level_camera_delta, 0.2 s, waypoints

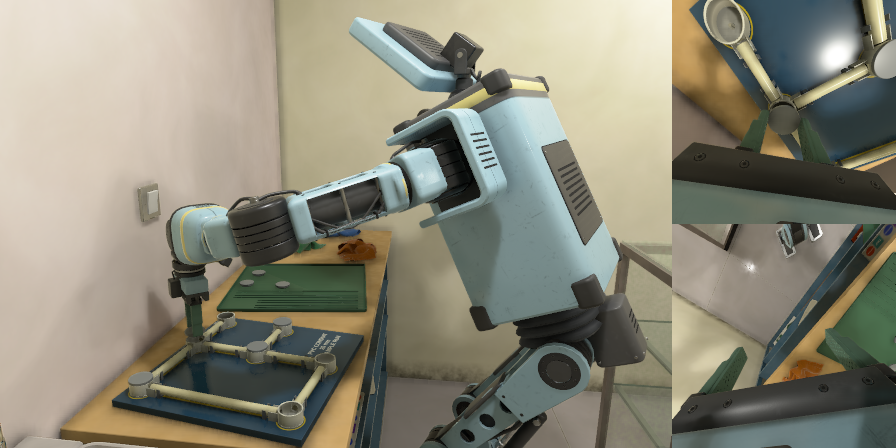R 287 243 1479, 0 100 0, -77 0 -63, 110. L -316 455 975, 0 100 -1, 49 -1 -87, 42. Base. Camera 1249, 0 23 97, 100 2 0

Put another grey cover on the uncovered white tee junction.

R500500500 L499506502500500500489 B500500500
